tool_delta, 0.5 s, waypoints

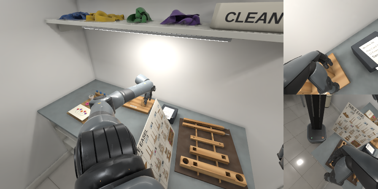R 455 358 132, 53 81 -23, -77 58 26, 31, tips 17 23 123, 26 70 125, 6 70 125, -15 70 121. L 43 588 745, -7 99 -15, -38 -17 -91, 57, tips 17 -10 124, 27 -84 125, 6 -84 125, -16 -85 121. Base. Head 68 35. Camera 704, 0 58 82, 100 0 0

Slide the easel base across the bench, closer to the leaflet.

R500500500500500500501t500500500i500500500m500500500r500499500 L468467482510493498501t500500500i500499500m500500500r500500500 B500500500 E500500
